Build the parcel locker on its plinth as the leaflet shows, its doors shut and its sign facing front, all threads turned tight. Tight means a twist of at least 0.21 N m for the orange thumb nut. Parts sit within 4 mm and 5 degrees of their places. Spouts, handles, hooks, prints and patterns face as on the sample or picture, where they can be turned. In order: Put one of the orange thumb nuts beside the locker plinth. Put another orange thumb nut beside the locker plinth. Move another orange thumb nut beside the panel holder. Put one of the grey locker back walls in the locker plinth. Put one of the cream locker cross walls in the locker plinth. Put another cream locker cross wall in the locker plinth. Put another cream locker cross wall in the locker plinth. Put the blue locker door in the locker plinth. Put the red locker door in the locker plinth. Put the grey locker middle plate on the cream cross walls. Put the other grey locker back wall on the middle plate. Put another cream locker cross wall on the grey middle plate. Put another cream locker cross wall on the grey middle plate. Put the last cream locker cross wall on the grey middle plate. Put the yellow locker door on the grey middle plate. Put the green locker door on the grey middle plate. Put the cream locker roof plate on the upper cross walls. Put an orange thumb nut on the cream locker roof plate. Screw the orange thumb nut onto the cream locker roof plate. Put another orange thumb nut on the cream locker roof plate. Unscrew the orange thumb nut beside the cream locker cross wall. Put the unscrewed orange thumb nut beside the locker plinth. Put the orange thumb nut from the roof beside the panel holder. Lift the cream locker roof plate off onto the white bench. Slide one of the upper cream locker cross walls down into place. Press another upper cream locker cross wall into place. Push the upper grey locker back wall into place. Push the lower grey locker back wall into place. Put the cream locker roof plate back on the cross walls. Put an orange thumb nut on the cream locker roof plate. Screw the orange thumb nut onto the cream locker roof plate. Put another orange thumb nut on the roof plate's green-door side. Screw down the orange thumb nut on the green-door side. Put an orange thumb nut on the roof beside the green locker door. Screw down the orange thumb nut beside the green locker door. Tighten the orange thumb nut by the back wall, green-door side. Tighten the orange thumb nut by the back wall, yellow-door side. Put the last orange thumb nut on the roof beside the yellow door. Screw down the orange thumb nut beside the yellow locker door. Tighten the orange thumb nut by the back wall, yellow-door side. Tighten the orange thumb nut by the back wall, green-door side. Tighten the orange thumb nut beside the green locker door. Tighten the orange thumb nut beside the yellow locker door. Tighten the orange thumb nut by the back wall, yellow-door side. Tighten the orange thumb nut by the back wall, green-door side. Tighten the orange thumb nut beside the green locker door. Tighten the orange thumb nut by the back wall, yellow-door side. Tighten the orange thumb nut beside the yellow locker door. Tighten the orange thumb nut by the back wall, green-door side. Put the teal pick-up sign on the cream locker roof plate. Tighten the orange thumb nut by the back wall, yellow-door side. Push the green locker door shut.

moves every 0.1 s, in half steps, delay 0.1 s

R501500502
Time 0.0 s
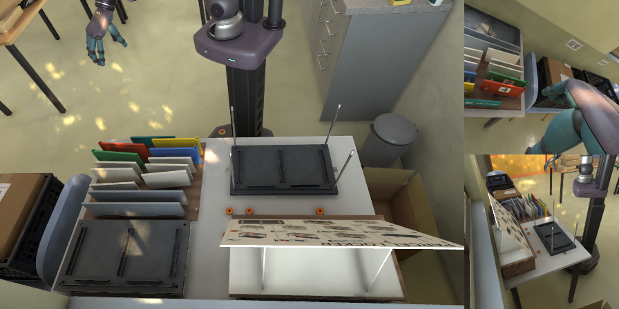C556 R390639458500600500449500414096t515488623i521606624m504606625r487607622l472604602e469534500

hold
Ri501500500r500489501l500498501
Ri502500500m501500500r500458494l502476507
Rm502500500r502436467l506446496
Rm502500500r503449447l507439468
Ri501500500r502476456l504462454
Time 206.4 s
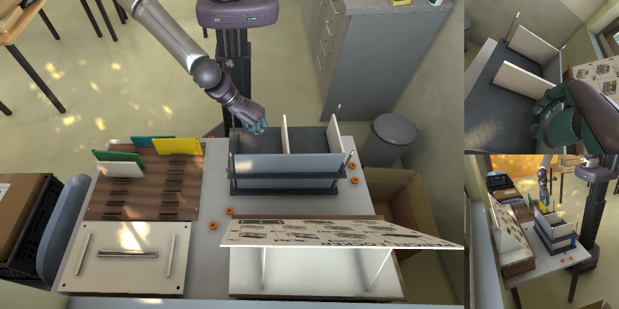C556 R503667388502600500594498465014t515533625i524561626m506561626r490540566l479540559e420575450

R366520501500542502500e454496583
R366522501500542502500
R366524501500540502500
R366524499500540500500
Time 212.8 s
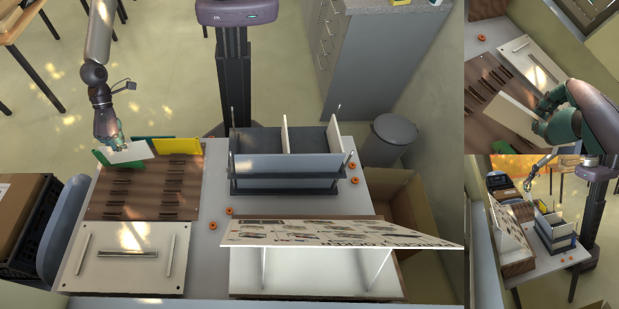C556 R403677388499600500521500402003t515538624i523556625m506556625r490541558l478541553e405580489

R616432506500450498500
R618434506500450498500
R620436504500452500500i499493498r500501499
R622436506500452500500e504476488
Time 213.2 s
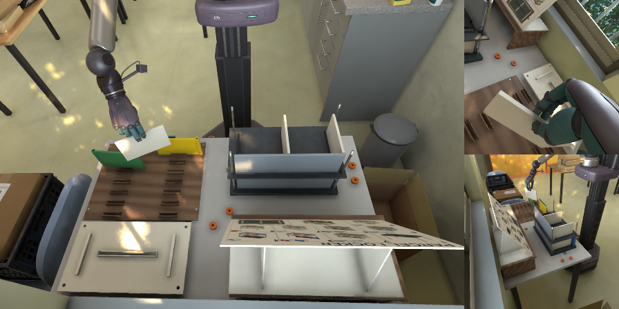C556 R422666388500600500548500413003t515538624i523556626m506556625r490542556l478542551e406574490

R624438506500450500500e504480484
R624438506500450498500e504486480
R624440506500450498500e507482470
R622440506500452498500e509482464
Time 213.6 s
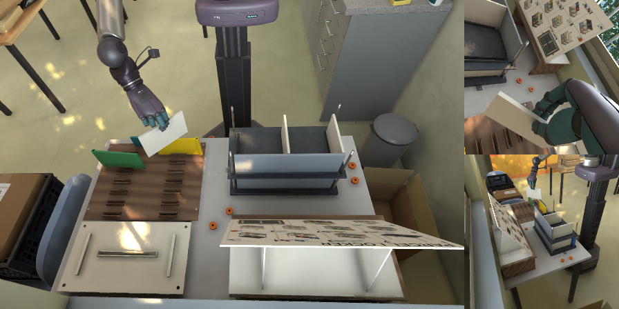C556 R443656389500600500571500430003t515538624i524556626m506556625r490542556l478542551e407571487

R622444506500452500500e511484454
R618446506500452500500e511488452
R616450506500450500500
R614454508500450500500
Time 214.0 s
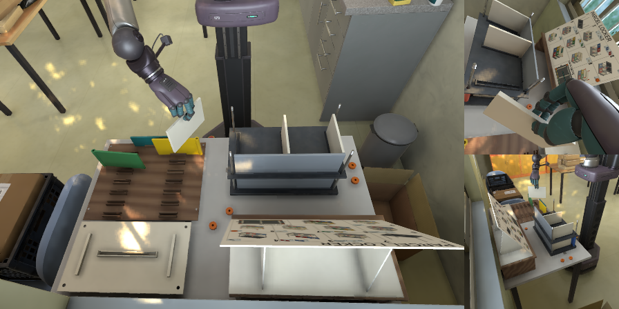C556 R463647390500600500588500453003t515538624i524556626m506556625r490542556l478542551e408568479

R612460508500450500500
R608464506500452500500
R604472506502452498500e523508428
R598482506502454498500e525516426
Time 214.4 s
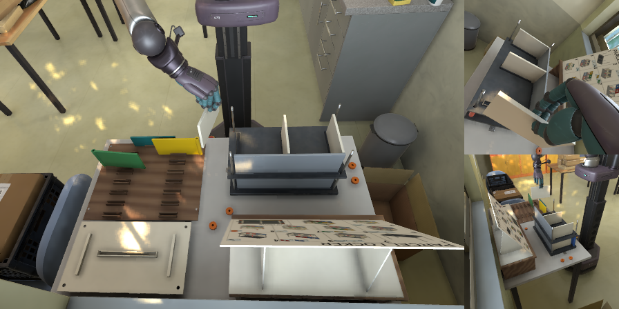C556 R481641391500600500598500480003t515538624i524556626m506556625r490542556l478542551e412567467

R592506508500464498500e525522432
R582532506500478500500e523522440
R558568505e515534456
R530592503500498500500e509546468
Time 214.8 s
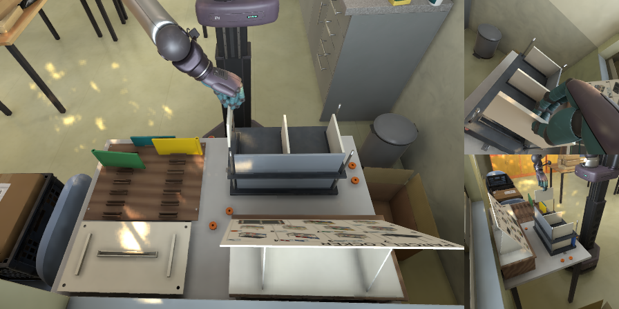C556 R495645391500600500600500496003t515538624i524556626m506556625r490542556l478542551e416571457

R510608502e504558476
R502608502e502564482
R500598504
R500582504
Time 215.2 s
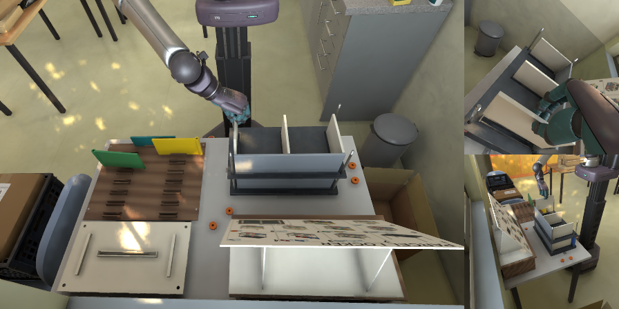C556 R496663391500600501600500496003t515538624i524556626m506556625r490542556l478542551e417581453

R500550502
R502524502
hold
hold
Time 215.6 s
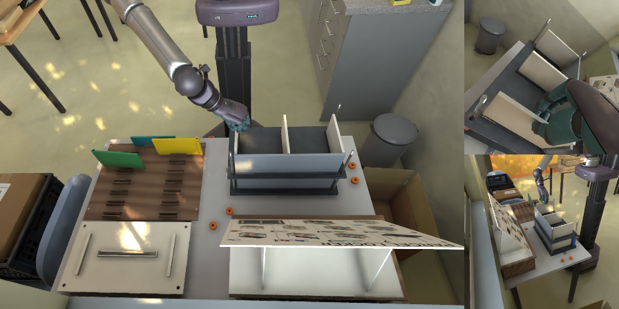C556 R496670391500600500600500496003t515538624i524556626m506556625r490542556l478542551e417584452

Rt501513496r499501500
hold
R498498498
R498500494500498496500
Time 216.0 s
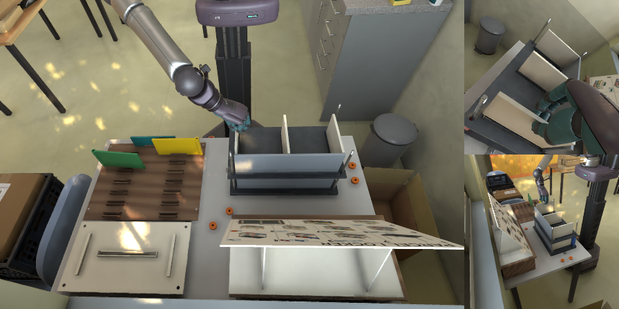C556 R496670391500600500600500496003t515538625i524556626m506556625r489543556l478542551e417584452

R498502490500498494500
R498502492500498494500
R498504494
R498506498e500516500
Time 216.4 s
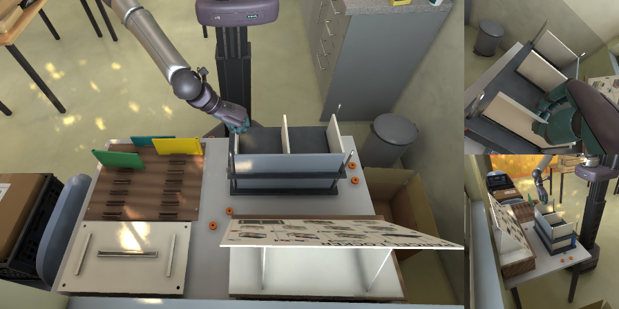C556 R496670390503600500600497497003t515538625i524556626m506556625r489543556l478542551e417587452

R500510500
R500512502
R502514502
R502518504
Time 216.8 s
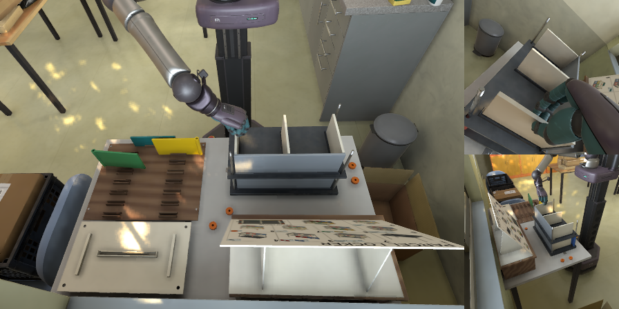C556 R496672389503600500600497497003t515538625i524556626m506556625r489543556l478542551e417589452

R502516504
hold
R500502502
hold
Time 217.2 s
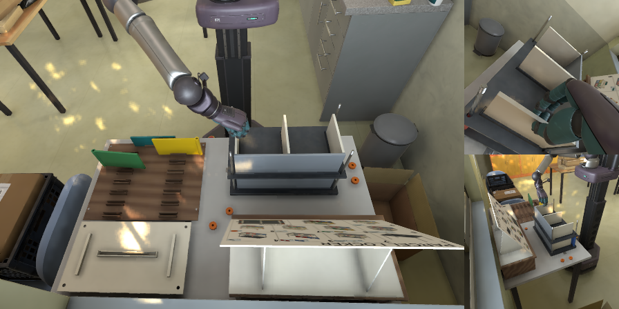C556 R496674389503600500600497497003t515538625i524556626m506556625r489543556l478542551e418591452

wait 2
Rt500510497i499495498m500495498
Rt500503499i500498499m500498499
Rt500499500i500501500m500501500
Rt500497500i500503500m500503500
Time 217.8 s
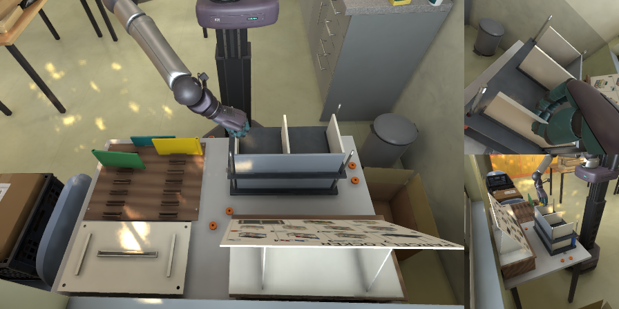C556 R496674389503600500600497497004t515537625i524556626m507556625r489543556l478542551e418591452

Rt500495500i500505500m500505500
Ri500505500m500505500r500498503l500498504
R500500502t500498500i500503500m500503500r501497504l500499503
Rr500499505l501498506
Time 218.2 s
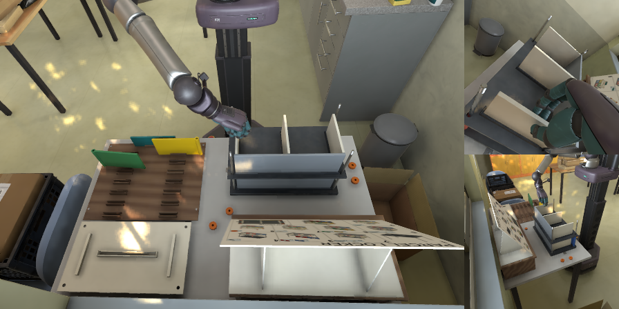C556 R496674389503600500600497497015t515532625i524561626m507561625r490541559l478540554e418591452

R500496502r500500503l501500503
R500474502r500500502l500500503
R498452504r500500502l500500502
R478444510500508500500r500500502
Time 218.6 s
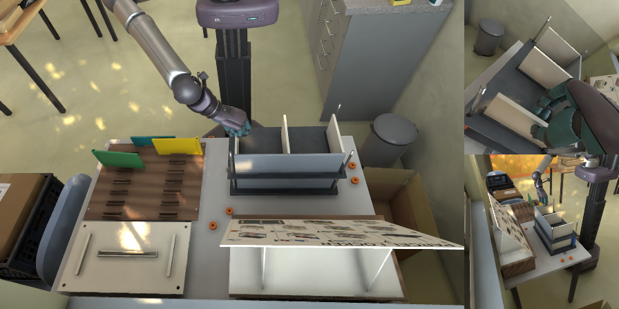C556 R496671389503600500600497497014t515532625i524561626m507561625r490541562l478540557e417588452

R458454519500518500500r500500502e471470553
R446474523500530500500r500500502l501500501e467472565
R446494523500538500500r500500502e469478567
R448508521500544500500
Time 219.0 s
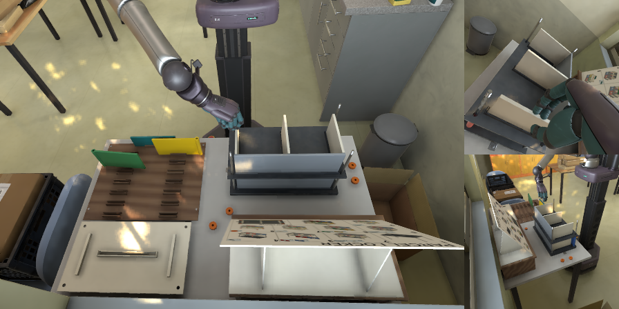C556 R488666392503600500599497483014t515532625i524561626m507561625r490541565l479540559e412583462

R448516521500546500500r500499501
R446518523500548500500
R444520523500548502500l500499501
R444524525502548502500
